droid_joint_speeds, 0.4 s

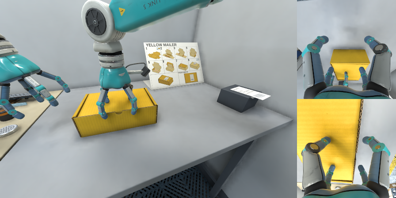R joints 95 4 -90 63 -86 72 107, 450 96 907, 7 3 -100, -87 50 -4, 99, tips 0 -56 123, 57 0 123, 0 56 123, -55 0 123. L joints 46 71 -45 110 -92 77 105, 435 307 932, 8 -27 -96, 49 85 -19, 110, tips 0 62 123, 62 0 123, 0 -62 123, -61 0 123. Torso joints 464. Base. Head 0 29. Camera 166 0 1084, 88 0 -48, 0 -100 0

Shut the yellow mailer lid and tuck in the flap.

[0.15, 0.20, 0.08, 0.27, 0.06, 0.11, 0.01, 0.41, 0.000, 0.036, 0.000, -0.033, 0.000, 0.000, 0.000, -0.036, 0.000, 0.040, 0.000, -0.001, 0.06, 0.04, 0.04, 0.05, 0.06, 0.07, 0.05, 0.23, 0.000, -0.013, 0.000, -0.021, 0.000, -0.001, 0.000, 0.018, 0.000, 0.018, 0.000, -0.001, 0.001, 0.000, 0.000, 0.000, 0.00, 0.00]
